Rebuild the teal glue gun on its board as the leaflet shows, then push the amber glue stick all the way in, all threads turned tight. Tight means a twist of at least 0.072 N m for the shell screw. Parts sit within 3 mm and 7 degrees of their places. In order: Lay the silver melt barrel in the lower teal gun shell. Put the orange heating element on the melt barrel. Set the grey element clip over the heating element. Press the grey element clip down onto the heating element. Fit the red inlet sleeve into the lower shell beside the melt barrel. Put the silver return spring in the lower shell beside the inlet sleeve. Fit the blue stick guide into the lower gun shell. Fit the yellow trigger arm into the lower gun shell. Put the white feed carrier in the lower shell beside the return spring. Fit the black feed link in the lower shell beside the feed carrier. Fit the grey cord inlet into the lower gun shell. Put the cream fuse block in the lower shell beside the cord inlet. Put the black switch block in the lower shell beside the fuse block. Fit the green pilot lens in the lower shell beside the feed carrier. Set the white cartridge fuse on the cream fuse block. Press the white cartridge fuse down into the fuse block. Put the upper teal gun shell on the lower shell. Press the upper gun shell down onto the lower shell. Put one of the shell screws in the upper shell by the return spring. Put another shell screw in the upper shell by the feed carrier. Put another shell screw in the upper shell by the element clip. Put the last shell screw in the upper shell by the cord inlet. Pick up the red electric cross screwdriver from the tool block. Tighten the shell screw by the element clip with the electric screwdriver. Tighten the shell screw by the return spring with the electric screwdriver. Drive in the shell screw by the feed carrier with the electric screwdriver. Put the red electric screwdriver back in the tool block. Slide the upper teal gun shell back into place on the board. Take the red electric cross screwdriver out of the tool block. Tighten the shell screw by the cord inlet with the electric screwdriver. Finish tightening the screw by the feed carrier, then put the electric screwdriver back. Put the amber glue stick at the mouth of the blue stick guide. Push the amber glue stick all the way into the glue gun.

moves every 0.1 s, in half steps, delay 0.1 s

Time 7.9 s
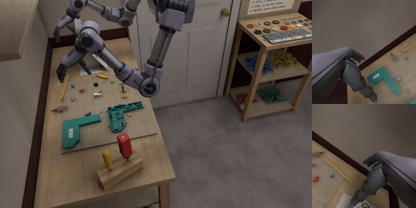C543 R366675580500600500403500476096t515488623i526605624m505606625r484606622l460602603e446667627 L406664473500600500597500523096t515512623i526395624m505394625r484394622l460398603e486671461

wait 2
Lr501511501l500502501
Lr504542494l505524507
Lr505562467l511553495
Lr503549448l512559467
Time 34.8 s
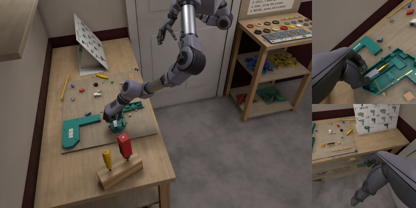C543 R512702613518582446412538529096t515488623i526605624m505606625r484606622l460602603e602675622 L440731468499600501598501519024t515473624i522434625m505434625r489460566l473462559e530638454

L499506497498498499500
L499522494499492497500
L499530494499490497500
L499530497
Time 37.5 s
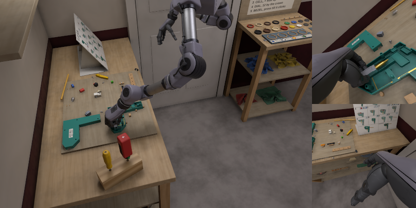C543 R512702613518582446412538529096t515488623i526605624m505606625r484606622l460602603e602675622 L440739467500600500597500524013t515468624i522440625m505440625r489460561l473462556e533649461

hold
L500496500i499508497r500499498l500499498
L500488500
L500478500r500499498l500499498
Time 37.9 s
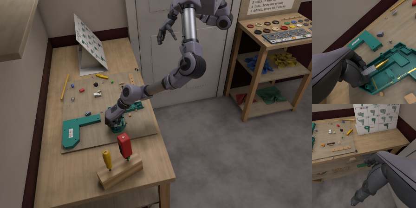C543 R512702613518582446412538529096t515488623i526605624m505606625r484606622l460602603e602675622 L440738467500600500597500524013t515468624i522440625m505440625r488458558l473462554e533649461

L501472498
L500476500
Ll500499499
hold
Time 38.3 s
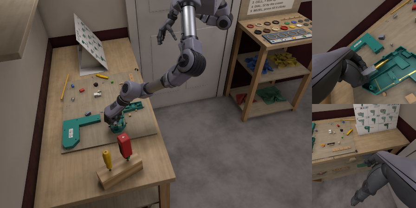C543 R512702613518582446412538529096t515488623i526605624m505606625r484606622l460602603e602675622 L440733467500600500597500524013t515468624i522440625m505440625r488458556l473461552e531642456

hold
hold
L499476497
L501454498
L499448497
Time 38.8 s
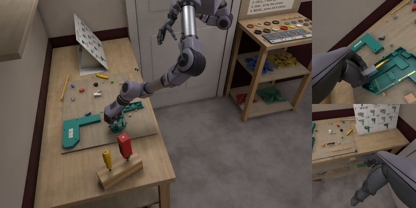C543 R512702613518582446412538529096t515488623i526605624m505606625r484606622l460602603e602675622 L440732467500600500597500524013t515468624i522440625m505440625r488458556l472460551e530639454

L499462502
L499480502
L499494502
hold
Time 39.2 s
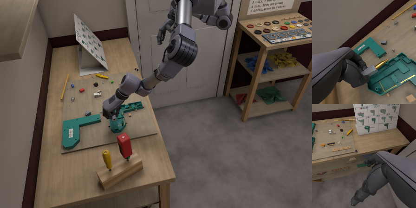C543 R512702613518582446412538529096t515488623i526605624m505606625r484606622l460602603e602675622 L439723467500600500597500524013t515468624i522440625m505440625r488458556l472460551e520622447

hold
L500500500 B501500499
B501504490
B500510473
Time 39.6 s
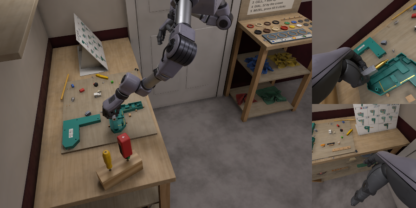C543 R512702613518582446412538529096t515488623i526605624m505606625r484606622l460602603e602675622 L439723468500600500597500524013t515468624i522440625m505440625r488458556l472460551e520622447

B501516455
B501520443
B502522437
B502522440
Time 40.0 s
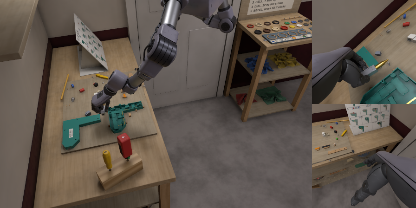C543 R514702613510582444417538541096t515488623i526605624m505606625r484606622l460602603e604675611 L422723479500600500600500510013t515468624i522440625m505440625r488458556l472460551e502622447

B501519449
B500512465
B500505483
hold
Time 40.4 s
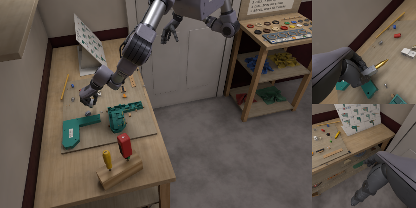C543 R516702612503582443424538552096t515488623i526605624m505606625r484606622l460602603e605675596 L407723492500600500600500496013t515468624i522440625m505440625r488458556l472460551e479622450

hold
hold
hold
hold
L509492498482510497500
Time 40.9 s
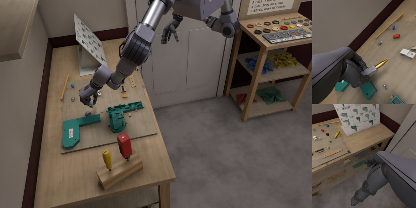C543 R516702612503582443424538552096t515488623i526605624m505606625r484606622l460602603e605675596 L407723492500600500600500496013t515468624i522440625m505440625r488458556l472460551e479622451

L516484496464520494500
L514486494461522492500
L514494494464522489500
L516500494467522486500
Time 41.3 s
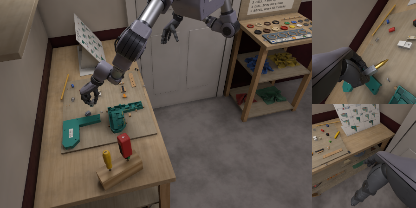C543 R516702612503582443424538552096t515488623i526605624m505606625r484606622l460602603e605675596 L409721490502598479599495485013t515468624i522440625m505440625r488458556l472460551e475619451

L516500496465524483500
L516502494464526479500
L518504495466530475500
L519506491467532471500
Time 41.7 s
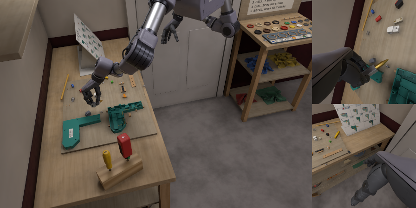C543 R516702612503582443424538552096t515488623i526605624m505606625r484606622l460602603e605675596 L413721488509589455593477472013t515468624i522440625m505440625r488458556l472460551e482630453

L519506491468536468500
L521508492470538462500
L522508490473540459500
L522508488480542456500
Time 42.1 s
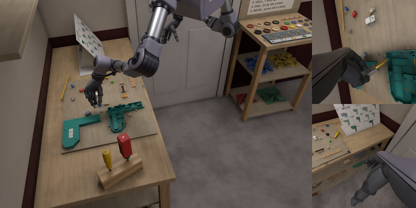C543 R516702612503582443424538552096t515488623i526605624m505606625r484606622l460602603e605675596 L417722486514573433575448459013t515468624i522440625m505440625r488458556l472460551e486643458

L523508486484544456500
L521508485488546455500
L522508488493546454500
L523506486499546454500
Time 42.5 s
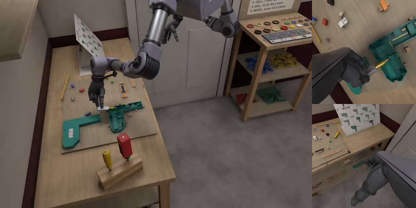C543 R516702612503582443424538552096t515488623i526605624m505606625r484606622l460602603e605675596 L422723482511559420538423448013t515468624i522440625m505440625r488458556l472460551e485649463

L523508486505546454500
L521506485509546455500
L521506485515548456500
L519506485518546460500
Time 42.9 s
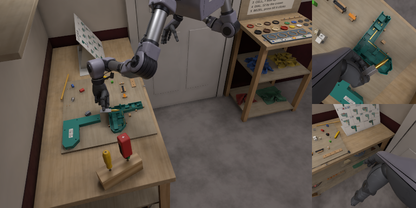C543 R516702612503582443424538552096t515488623i526605624m505606625r484606622l460602603e605675596 L427725480503559419491420441013t515468624i522440625m505440625r488458556l472460551e483647463

L520506483522544463500
L519506485527544464500m500508495r500499500
L520506483531546465500
L518506482534544468500
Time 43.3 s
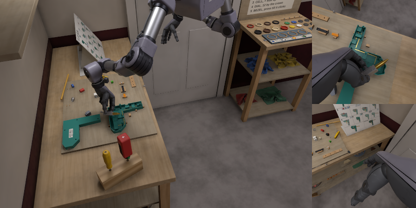C543 R516702612503582443424538552096t515488623i526605624m505606625r484606622l460602603e605675596 L431727477495572431449439440013t515468624i522440625m505441625r488457556l472460551e478640459

L518508482538544470500
L516508482539542474500
L516510482542542477500
L516512482546542478500
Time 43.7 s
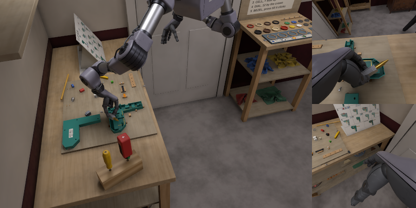C543 R516702612503582443424538552096t515488623i526605624m505606625r484606622l460602603e605675596 L435729474493589455420468449013t515468624i522440625m505441624r488457556l472460551e473631456

L516516482547540481500
L514524481546538485500
L511530483541532489500
L509520492525520495500
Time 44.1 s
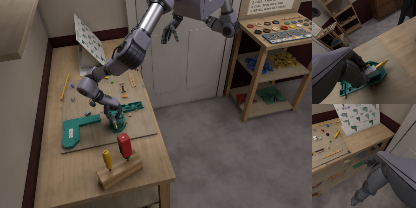C543 R516702612503582443424538552096t515488623i526605624m505606625r484606622l460602603e605675596 L438733471498599489405495469013t515468624i522440625m505441624r488457556l472460551e473631457

hold
L500500500
hold
hold
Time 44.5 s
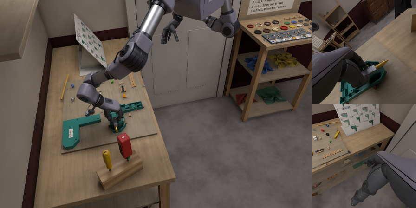C543 R516702612503582443424538552096t515488623i526605624m505606625r484606622l460602603e605675596 L440736471500600500403500478013t515468624i522440625m505441624r488457556l472460551e474635458

Lm500507497
L498504499
L498510499499500498500
L498512501
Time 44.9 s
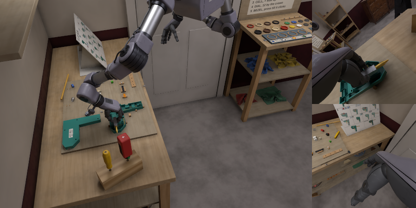C543 R516702612503582443424538552096t515488623i526605624m505606625r484606622l460602603e605675596 L440736471500600500403500477013t515468624i522440625m505441624r488457556l472460551e474636458

L499510502
L500506500
L500504500
hold
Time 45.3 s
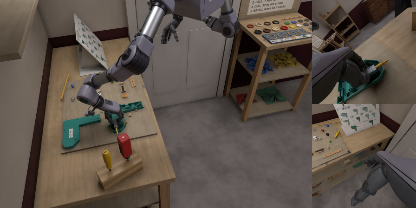C543 R516702612503582443424538552096t515488623i526605624m505606625r484606622l460602603e605675596 L440738471501600500403501477013t515468624i522440625m505441624r488457556l472460551e475640460

L500502500
hold
hold
hold
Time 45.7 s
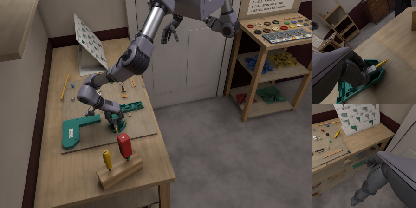C543 R516702612503582443424538552096t515488623i526605624m505606625r484606622l460602603e605675596 L440739471501600499403501477013t515468624i522440625m505440624r488457556l472460551e476640461

Lt501492498i500504499m500504499
Lt499500500i500501500m500501500
Lt500501500i500499500m500499500
hold
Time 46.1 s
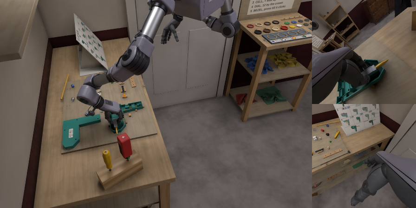C543 R516702612503582443424538552096t515488623i526605624m505606625r484606622l460602603e605675596 L440739471501600499403501477015t515470624i522440625m505440625r488457556l472460551e476640461

Lt500500499i500499500m500499500
Lt500501500i500499500m500499500
Lt500503500i500497500m500497500
hold
Lt500501500i500496500m500497500r500502503l500501503
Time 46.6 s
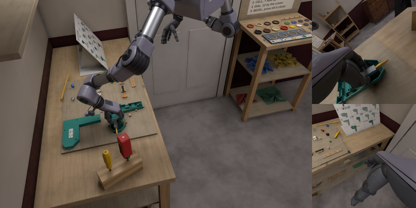C543 R516702612503582443424538552096t515488623i526605624m505606625r484606622l460602603e605675596 L439739471501600499403501477020t515472624i522437625m505437625r488457556l472460551e476640461

Lm500498500r500501505l500501504
Lr500501505l500501504
Li500498500m500499500r500501503
L500496500i500497500r500501501
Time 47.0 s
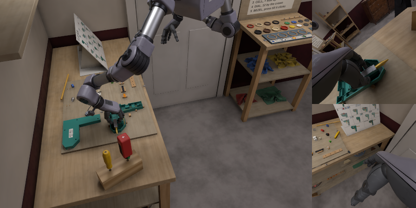C543 R516702612503582443424538552096t515488623i526605624m505606625r484606622l460602603e605675596 L439739471501600499403501477023t515473624i522435625m505435625r488458561l473461556e476640461

L500486500
L501474498
L501462498r500500501l500501501
L500466500i500501500r500501503l500501502
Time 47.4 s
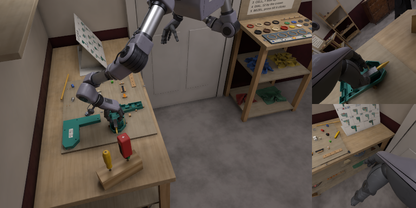C543 R516702612503582443424538552096t515488623i526605624m505606625r484606622l460602603e605675596 L439735471501600499403501477024t515473624i522432625m505434625r489459562l473462556e474636459

L500482500m500499500r500501503l500501503
Lr500501503l500500502
L500500500r500500502
hold
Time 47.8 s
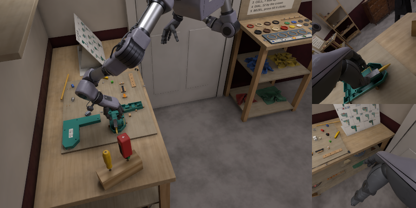C543 R516702612503582443424538552096t515488623i526605624m505606625r484606622l460602603e605675596 L440731471501600499403501477024t515473624i522433625m505433625r489460565l473463559e471629456

Lt500502501i500498501m500501500
Lt500510502i501489503m500508496
Lt500523502i502475502m500521477
Lt500532499i503469499m500521462
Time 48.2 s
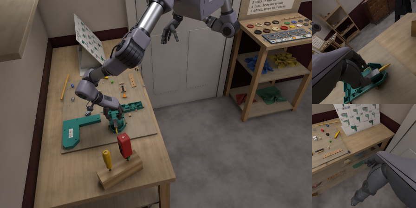C543 R516702612503582443424538552096t515488623i526605624m505606625r484606622l460602603e605675596 L439731471501600499403501477032t515479626i523425627m505439622r489460566l473462559e471629457

Lt500528497i502475497m500511464
Lm500501477
Lm500500488
Lm500501494
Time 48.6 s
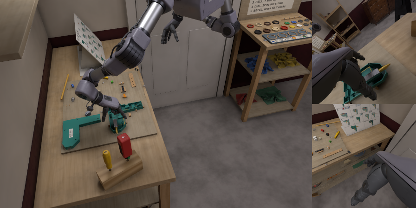C543 R516702612503582443424538552096t515488623i526605624m505606625r484606622l460602603e605675596 L439731471501600499403501477070t515511624i526396625m505455579r489460566l473462559e471629457

Lm500501497
hold
L501494517500498500500t501493501i500503501
L506482550500494500500t500490501i499507501
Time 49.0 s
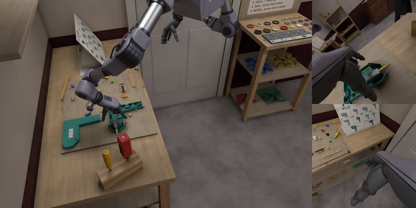C543 R516702612503582443424538552096t515488623i526605624m505606625r484606622l460602603e605675596 L439731471501600499403501477070t515511623i526396625m505456575r489460566l473462559e471629457

L508478586500492500500t500488501i499510501
L510488614500490500500t500490498i499510500
L513502631502490501500t500489492i499509496
L515510638502488501500t500490488i499509492
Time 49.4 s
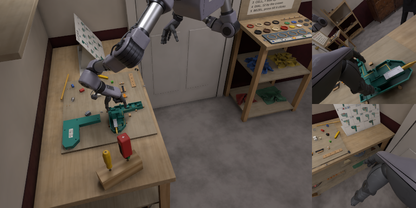C543 R516702612503582443424538552096t515488623i526605624m505606625r484606622l460602603e605675596 L441728491501600499404501471048t515496623i524409626m505456575r489460566l473462559e471629457

L514516636502488501500t500490486i499509488
L512522635502488501500t500490491i499508487
L512530620499490502500t500490496i499509492
L510536595499492502500t500490499i499509496
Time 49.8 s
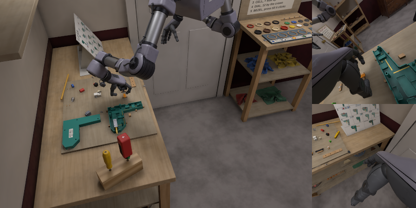C543 R516702612503582443424538552096t515488623i526605624m505606625r484606622l460602603e605675595 L444732520500600500407500463027t515482609i524422611m505457575r489460566l473462559e480654469

L506534564t500495500i499510499
L502518528500498500500i499505500
L500504506i499505500
hold
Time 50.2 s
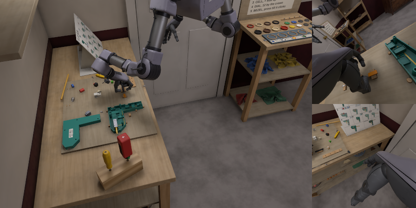C543 R516702612503582443424538552096t515488623i526605624m505606625r484606622l460602603e605675596 L445737531500600500408500460016t515475609i523432610m505457575r489460566l473462559e486668485

Lt500499500
Lt500497500
Lt500500499i500501500
L502500499t501497498i500505498m500500498r500500499l500500499
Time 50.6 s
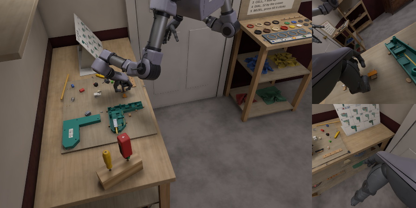C543 R516702612503582443424538552096t515488623i526605624m505606625r484606622l460602603e605675596 L445737531500600500408500460013t515474609i523435609m505457575r489460566l473462559e486668484

Lt500499500i500500501m500500499r500500501l500500501
Lt500498500i500502500r500500499l500500501
Li500498501m500500501r500500501
Lt500499500
L501502498i500498500
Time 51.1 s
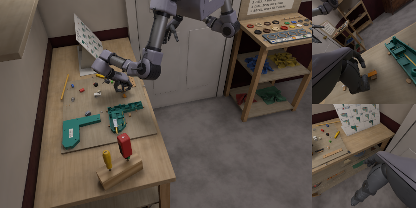C543 R516702612503582443424538552096t515488623i526605624m505606625r484606622l460602603e605675596 L445737531500600500408500460010t516472608i522437610m505457574r489460566l473462560e486668484

L502506492
L505512485r500500499
L503526488
L501538496
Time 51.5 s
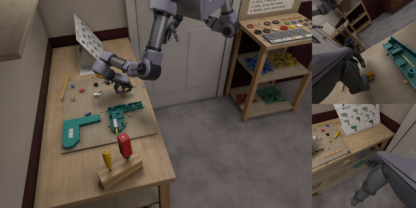C543 R516702612503582443424538552096t515488623i526605624m505606625r484606622l460602603e605675596 L446739529500600500408500460010t516471608i522436609m505456574r489460566l473462560e487667483

L501532502
L500516500
L499506498
hold
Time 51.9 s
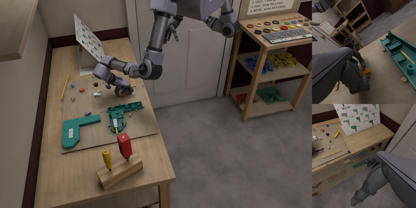C543 R516702612503582443424538552096t515488623i526605624m505606625r484606622l460602603e605675596 L446745529500600500408500460010t516471608i522435609m505456574r489460566l473462560e488670487

hold
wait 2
L500502500
hold
L500502500
